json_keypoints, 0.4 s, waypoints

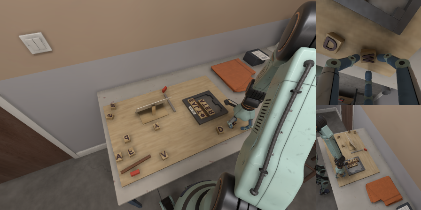R 232 -361 42, -8 -3 -100, -10 -99 4, 49, tips 0 -32 147, 28 16 147, -28 16 146. Base. Camera 41 180 711, 56 -25 -79, -40 -92 0
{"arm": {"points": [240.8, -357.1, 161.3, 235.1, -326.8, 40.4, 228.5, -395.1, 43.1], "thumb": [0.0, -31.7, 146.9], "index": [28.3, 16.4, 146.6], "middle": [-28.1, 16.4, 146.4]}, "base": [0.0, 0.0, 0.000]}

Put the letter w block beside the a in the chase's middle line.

{"arm": {"points": [240.6, -357.0, 159.0, 233.8, -339.0, 38.5, 229.6, -383.0, 40.3], "thumb": [0.0, -25.3, 146.9], "index": [22.9, 13.4, 146.6], "middle": [-22.0, 12.8, 146.4]}, "base": [-0.1, 0.0, 0.000]}
